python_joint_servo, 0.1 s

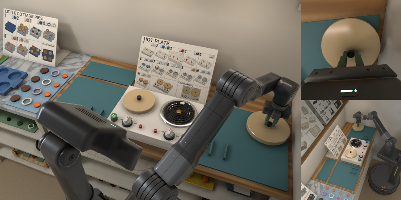R joints 10 61 47 0 72 -28, 721 -186 64, 0 0 -100, 30 -95 0, 23. Torso joints 480. Base. Camera -250 -237 1019, 55 44 -71, 62 -78 -1
arm.servo_j([0.179, 1.073, 0.815, 0.002, 1.252, -0.482])
arm.gripper.move(0.023)
torso.move(0.480)
base.move(0.000, 0.000, 0.000)

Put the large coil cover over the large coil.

arm.servo_j([0.179, 1.044, 0.794, 0.002, 1.302, -0.481])
arm.gripper.move(0.000)
